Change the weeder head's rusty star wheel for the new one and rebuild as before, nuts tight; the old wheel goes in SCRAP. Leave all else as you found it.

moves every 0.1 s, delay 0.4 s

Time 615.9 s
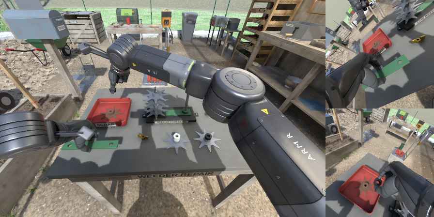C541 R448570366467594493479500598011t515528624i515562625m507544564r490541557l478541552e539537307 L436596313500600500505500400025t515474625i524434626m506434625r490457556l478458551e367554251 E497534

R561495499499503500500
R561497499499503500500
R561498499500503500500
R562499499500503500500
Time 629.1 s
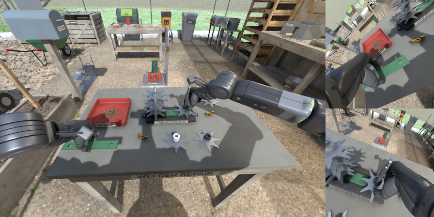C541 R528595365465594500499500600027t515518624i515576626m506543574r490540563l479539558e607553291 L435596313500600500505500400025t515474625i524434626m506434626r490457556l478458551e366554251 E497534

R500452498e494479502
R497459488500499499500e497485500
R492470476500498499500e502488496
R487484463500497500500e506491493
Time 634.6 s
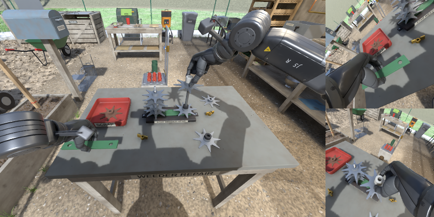C541 R525558357466594493481501598013t515528624i515565625m507545562r490543556l478542551e605539291 L435596313500600500505500400025t515474625i525434626m506434626r490457556l478458551e366554250 E497534

hold
hold
R500505499t500516495r500500499
R500511499e502503499
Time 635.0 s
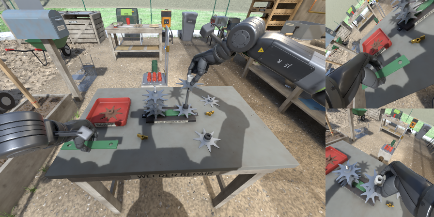C541 R527561365466594493479500598013t515528624i515565625m507545562r490543556l478542551e604541293 L435596313500600500505500400025t515474625i525434626m506434626r490457556l478458551e366554250 E497534

R501516499e502503499
R501516499
R501518499
R501523499
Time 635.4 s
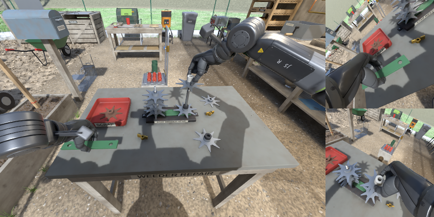C541 R527562365466594493480500598013t515528624i515565625m507545562r490543556l478542551e604541293 L435596313500600500505500400025t515474625i525434626m506434626r490457556l478458551e366554250 E497534

R501529499
R501535499
R500537499
R500534499
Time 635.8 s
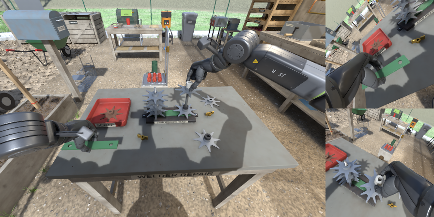C541 R527569365466594493480500598013t514528624i515566625m507545562r490543556l478542551e605543292 L435596313500600500505500400025t515474625i525434626m506434626r490457556l478458551e366554251 E497534

R500526498
R501516499t501512497i502488497 Lt503480494i497513496
R501505499t500504499i500496499
Rt500499500i500501500
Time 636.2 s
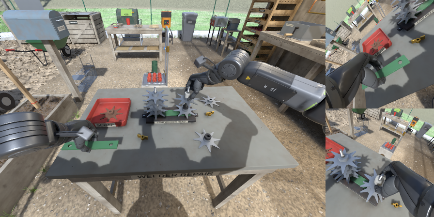C541 R527583366466594493480500598013t514528624i515566625m507545562r490543556l478542551e607549292 L435596313500600500505500400025t515474625i525434626m506434626r490457556l478458551e366554251 E497534

Rt500499500i500501500
Rt500498500i500501500
Rt500498500i500502500
Rt500494500i500506500m500499502r500499501l500499501
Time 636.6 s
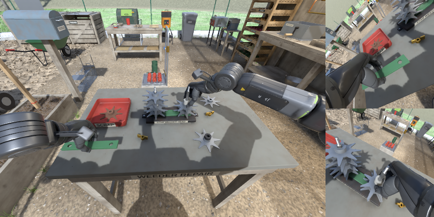C541 R527591366466594493480500598013t514527624i515566625m507545562r490543556l478542551e607553291 L435596313500600500505500400025t516474625i524434626m506434626r490457556l478458551e366554251 E497534

Rt500494500i500507500m500499505r500499502
Rm500499506r500498506l500499504
Rt501497500m500500506r500499504l501499504
R501493499m499500506l501499506
R501484499m499499505r500498503
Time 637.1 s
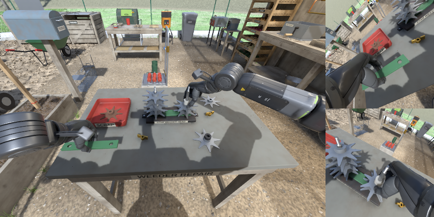C541 R527591365466594493480500598019t514524624i515570625m507545563r490543556l478541551e607553291 L435596313500600500505500400025t516474625i524434626m506434626r490457556l478458551e366554251 E497534

R500471499r500498503l500499504 Lt501480494m500508497
R500459499m500500502r500499503l500500502
R500451499r500500502
R500448499
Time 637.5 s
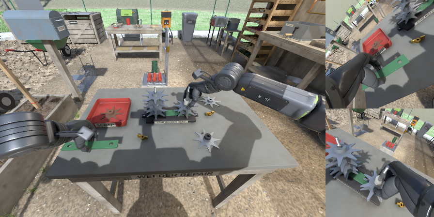C541 R527590365466594493480500598026t515519624i515575625m506544571r490541561l479540556e607553291 L435596313500600500505500400025t516474625i524434626m506434626r490457556l478458551e366554251 E497534

R504454492r500501501
R510465479500501500500r500501501e510482489
R518482467500502500500
R522496457500502500500
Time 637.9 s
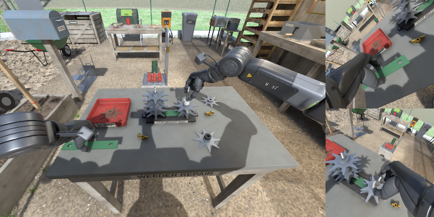C541 R527579366466594493480500598026t515518624i515575625m506543574r490539564l478539559e606547292 L435596313500600500505500400025t515474625i524434626m506434626r490457556l478458551e366554251 E497534

R524506454500502500500
R524511453500502500500
R523518456499502500500
R521525459499502500500
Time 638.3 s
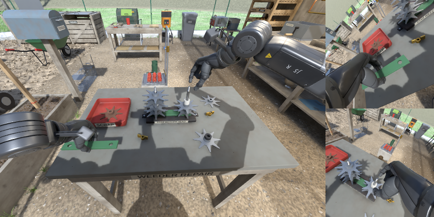C541 R530562361466594494481500598026t515518624i515576625m506544574r490540565l478539559e610540288 L435596313500600500505500400025t515474625i524434626m506434626r490457556l478458551e367554250 E497534

R518533465499502500500
R514540472
R510547480
R506550488
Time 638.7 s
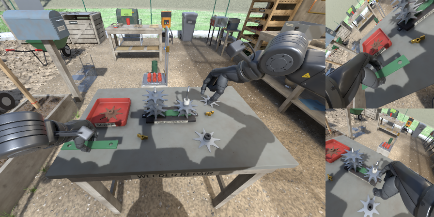C541 R540566341466594495484499599026t515518624i515576625m506544574r490540566l478539559e622544275 L435596313500600500505500400025t515474625i524434626m506434626r490457556l478458551e366554251 E497534

R503545495
R500536498e501506497
R500522499
R500510499
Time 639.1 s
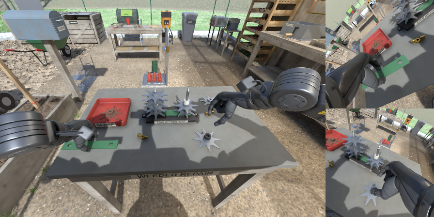C541 R546582330466594495486500599026t515518624i515576625m506544574r490540566l478539559e629550262 L435596313500600500505500400025t515474625i524434626m506434626r490457556l478458551e366554251 E497534

hold
hold
hold
hold
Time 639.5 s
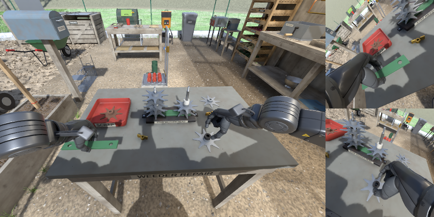C541 R546597329466594495486500599026t515518624i515576625m506544574r490540566l478539559e630554260 L435596313500600500505500400025t515474625i524434626m506434626r490457556l478458551e366554251 E497534

hold
R499498500
hold
hold
R500499499500501500500
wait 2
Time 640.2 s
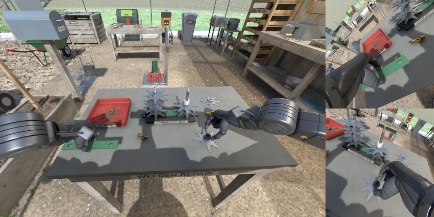C541 R546598329466594495486500599026t515518624i515576625m506544574r490540566l478539559e630554260 L435596313500600500505500400025t515474625i524434626m506434626r490457556l478458551e366554251 E497534

R501508498
R502517498t500502500i500497500
R502523498t500504500i500495500
R501521499
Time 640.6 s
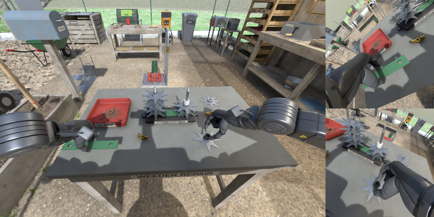C541 R546598329466594495486500599026t515518624i515576625m506544574r490540566l478539559e630554260 L435596313500600500505500400025t515474625i524434626m506434626r490457556l478458551e366554251 E497534

R500514499t500504500i500495500
Ri500495500
Rt500503500i500495500
Rt500503500i500495500
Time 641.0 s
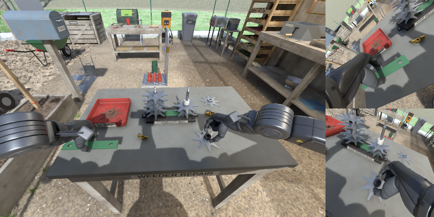C541 R546603329466594495487500599024t515520624i515573625m506544574r490540566l478539559e631555260 L435596313500600500505500400025t515474625i524434626m506434626r490457556l478458551e366554251 E497534

Ri500501500
Rt500503501i500501500
Rt500501500i500495499
Rt500508498i501488497m500500498r500500498l501500499
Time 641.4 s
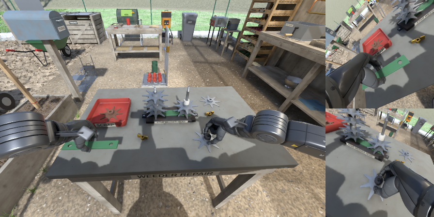C541 R546607329466594495487500599017t515524624i515568626m506544574r490540566l478539559e630557260 L435596313500600500505500400025t515474625i524434626m506434626r490457556l478458551e366554251 E497534

Rt501513496i502484495m500500497r500500497l501500497
Rt501514496i502486496m500500497
Rt501515496i502486496m500500497r500500497l501500497
R500491499i502486496m500500497r500500497
R500479499t501515496i502485496m500500497l500500498
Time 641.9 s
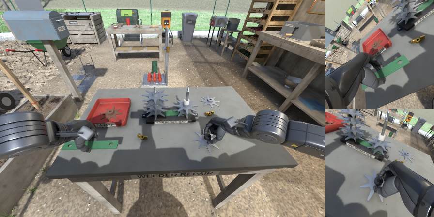C541 R546607329466594495487500599014t515526624i515566625m506544574r490540565l479539559e630557260 L435596313500600500505500400025t515474625i524434626m506434626r490457556l478458551e366554251 E497534

R500463500m500500497r500500497l500500498
R500449499t502516495i503484495m500500497l500500498
R500439499m500500497r500501497l500501498
R499437499t501516496m500500497l500501498
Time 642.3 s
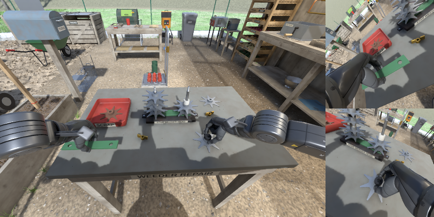C541 R546606329466594495487500599013t515526624i515565625m506544570r490540561l479540556e630556260 L435596313500600500505500400025t515474625i524434626m506434626r490457556l478458551e366554251 E497534

R498438501e495480510
R497439505m500501498r499501499l500501499
R492445515500499500500
R484458530500498500500
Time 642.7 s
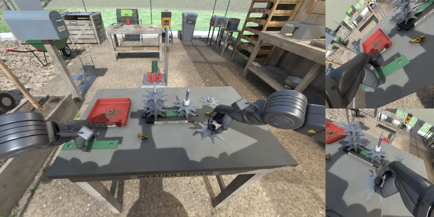C541 R546589329466594495487500599013t516527624i516565625m506544566r491540558l479540553e630552260 L435596313500600500505500400025t515474625i524434626m506434626r490457556l478458551e366554251 E497534

R477473543500497500500r500502499
R473487551500497500500
R472496553501497500500e465490540
R472499554501497500500e462494539
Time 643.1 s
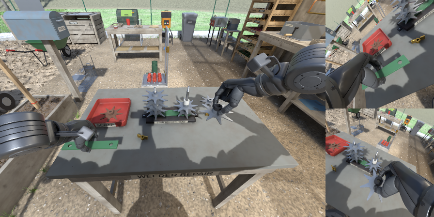C541 R546568330466594495487500599013t515526624i516564625m506545564r490541557l478541552e627545266 L435596313500600500505500400025t515474625i524434626m506434626r490457556l478458551e366554251 E497534

R476502546e467497531
R482509534501499500500
R491510520
R497505508
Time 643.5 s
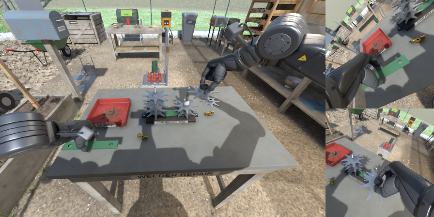C541 R537558347466594493483501598013t515526624i516564625m506545563r490543556l478541551e615540283 L435596313500600500505500400025t515474625i524434626m506434626r490457556l478458551e366554251 E497534

hold
hold
hold
R501499499
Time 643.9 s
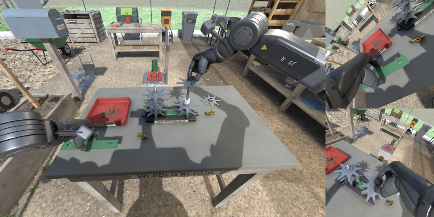C541 R527560364467594493479501598013t515526624i516564625m506545563r490543556l478541551e604539292 L435595312500600500505500400025t515474625i524434626m506434626r490457556l478458551e367554250 E497534

hold
R502498498
hold
hold
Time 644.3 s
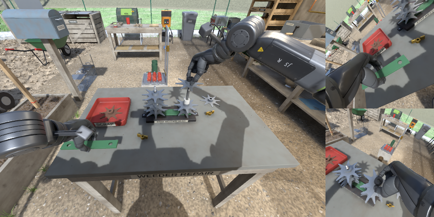C541 R527561365467594493480500598013t515526624i516564625m506545563r490543556l478541551e604539292 L435595313500600500505500400025t515474625i524434626m506434626r490457556l478458551e366554250 E497534

hold
R500504500
R500510500
R501515500t502516496
R501516500
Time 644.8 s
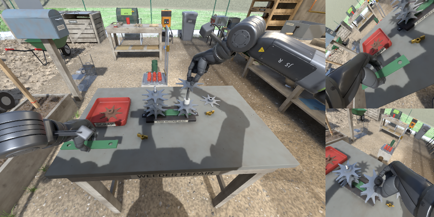C541 R527561365467594493480500598013t515526624i516564625m506545563r490543556l478541551e604540292 L435595313500600500505500400025t515474625i524434626m506434626r490457556l478458551e366554250 E497534

R501518499
R501521499
R501526499
R500529499
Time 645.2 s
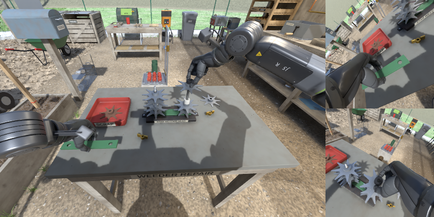C541 R527564365467594493480500598013t515526624i516564625m506545563r490543556l478541551e605541292 L435595313500600500505500400025t515474625i524434626m506434626r490457556l478458551e366554250 E497534

R500524498
R500516498t501512497i501488497
R500507498t500504499i500496499
R501501499t500499500i500501500
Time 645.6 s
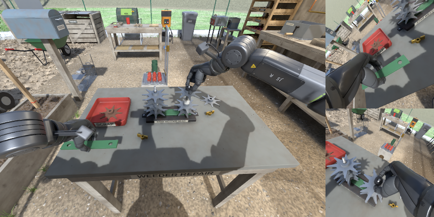C541 R527573365467594493480500598013t516526624i516564625m506545563r490543556l478541551e606545292 L435595313500600500505500400025t515474625i524434626m506434626r490457556l478458551e366554250 E497534

Rt500499500i501501500
Rt500498500i501501500
R500499499t500498500i500502500
Rt500494500i500506500m500500502r500499501l500499501
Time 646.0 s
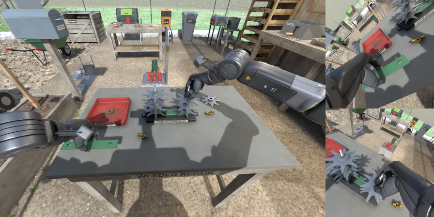C541 R527581365466594493480500598014t516526624i515565625m506545563r490543556l478541551e607549291 L435595313500600500505500400025t515474625i524434626m506434626r490457556l478458551e366554250 E497534

Rt500494500i500508500m500499505r500499502l500499504
Ri500506500m500500506r500498506l500499503
Ri499503500m500500506r500499504l501498504
Rm500500505l501498503
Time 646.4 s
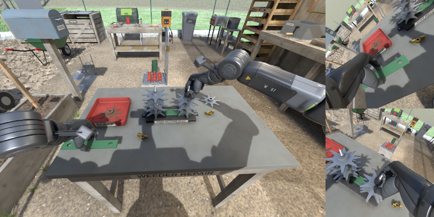C541 R527581365467594493480500598017t516524624i516567626m506545563r490543556l478541551e607549292 L435595313500600500505500400025t515474625i524434626m506434626r490457556l478458551e366554250 E497534

R501491499m500499504r500498503l501499503
R501480499i500501500m500499503r500498503
R500465499r500499503l500500502
R500454499
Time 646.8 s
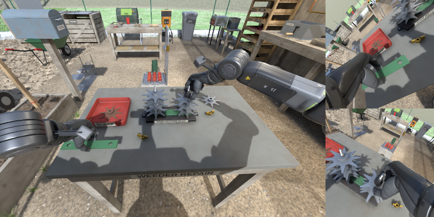C541 R527581365467594493480500598026t515518624i516575626m506544569r490541561l478540555e607549292 L435595313500600500505500400025t515474625i524434626m506434626r490457556l478458551e366554250 E497534

R510455505500501500500r500501501e494478501
R524466514500504500500r500501501
R537484524500506500500r500501501
R545500529500507500500
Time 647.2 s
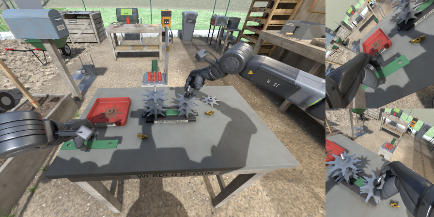C541 R527575365467594493480500598027t515518624i515576626m506543574r490539564l479539558e606546292 L435595313500600500505500400025t515474625i524434626m506434626r490457556l478458551e366554250 E497534

R549507532500508500500
R549508532500509500500
R547512530500508500500
R545519529501508500500 Li499512496m500509496
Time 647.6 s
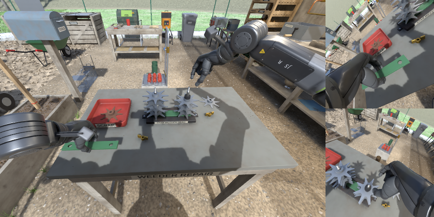C541 R535562371466594495484500599027t516518624i515576626m506543574r490540565l479538559e605541293 L435597313500600500505500400025t515474625i524434626m506434626r490457556l478458551e367554251 E497534

R539530525501507500500
R532540521501506499500
R521549514500504499500
R512553507
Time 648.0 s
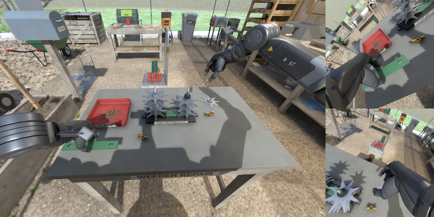C541 R554566384466594498495501600027t516518624i515576626m506543574r490540566l479538559e605543293 L435597313500600500505500400025t515474625i524434626m506434626r490457556l478458551e366554251 E497534

R505548502
R502538500
R500523499
hold
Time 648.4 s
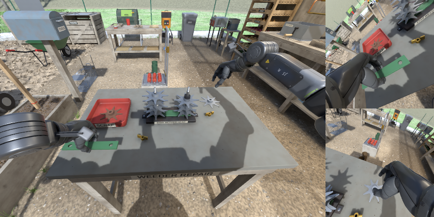C541 R566579393466594501502500600027t516518624i515576626m506543574r490540566l479538559e604550294 L435597313500600500505500400025t515474625i524435626m506434625r490457556l478458551e366554251 E497534

R500500499
hold
hold
hold
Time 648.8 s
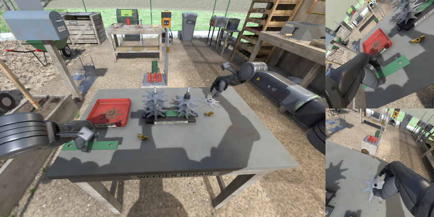C541 R568598394466594501503500600027t516518624i515576626m506543574r490540566l479538559e604557293 L435596313500600500505500400025t515474625i524435626m506434625r490457556l478458551e366554251 E497534

hold
R499498499
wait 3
R501507499
R502516500t500502500i500497500
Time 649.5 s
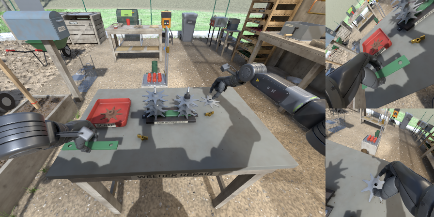C541 R568598394466594501503500600027t516518624i515576626m506543574r490540566l479538559e604558293 L435597313500600500505500400025t515474625i524435626m506434625r490457556l478458551e366554251 E497534

R502523499t500505500i500495500
R501521499i500495500 Lt503480494m499508497
R500513499t500504500i500494500
Rt500504500i500494500
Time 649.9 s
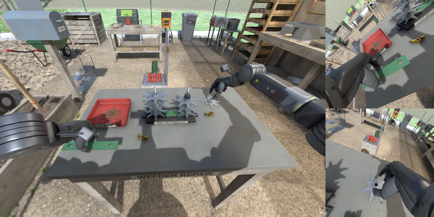C541 R568600394466594501503500600027t516518624i515576626m506543574r490540566l479538559e604558294 L435597313500600500505500400025t515474625i524435626m506434625r490457556l478458551e366554251 E497534

Ri500494500
Rt499504500i500499500
Rt499501500
Rt500505499i501492498l500501500
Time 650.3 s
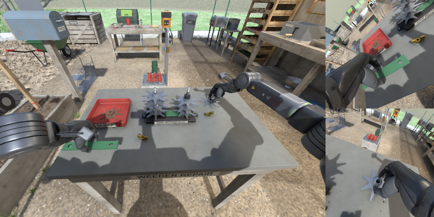C541 R568607394466594501503500600019t516523624i515569626m506543574r490540566l479538559e604562293 L435597313500600500505500400025t515474625i524435626m506434625r490457556l478458551e366554251 E497534

Rt501511497i502485496m500500497r500500497l501501498
Rt501517495i502481494
Rm500500497r500500497l501501497
Rm500500497r500500497
Rt501511497i502488497m500500497l500500498
Rt500507499i501492499m500500497r500500497l500500498
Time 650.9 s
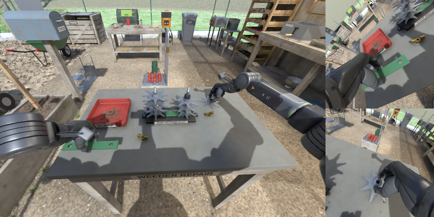C541 R568607395466594501503500600014t515525624i516565625m506543572r490540564l479539558e604562293 L435597313500600500505500400025t515474625i524435626m506434625r490457556l478458551e366554251 E497534

Rm500500497l500500498
Ri501492498m500500497r500500497l500501498
Rm500500497r500501498l500501498
hold
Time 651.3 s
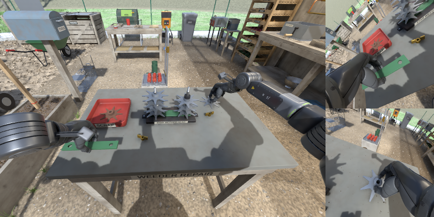C541 R568607394466594501503500600014t515526624i515565625m507543569r490540561l479540555e604562293 L435596313500600500505500400025t515474625i524435626m506434625r490457556l478458551e366554251 E497534

hold
Rt501508498m500501499r499501499
hold
hold
R500487499
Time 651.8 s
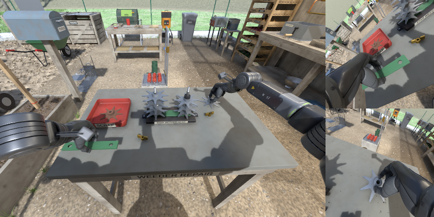C541 R568607395466594501503500600015t515525624i515565626m507544565r491541558l479541552e604562293 L435597313500600500505500400025t515474625i524435626m506434625r490457556l478458551e366554251 E497534

R500473499
R500456498501501501500t500509498r500501499
R499447497t500508498l500501499
R497440497500500500500t501510498i502491498
R496439496t501512498i502489497m500501499e495471504
R494441495t501513497i502487496e494471503
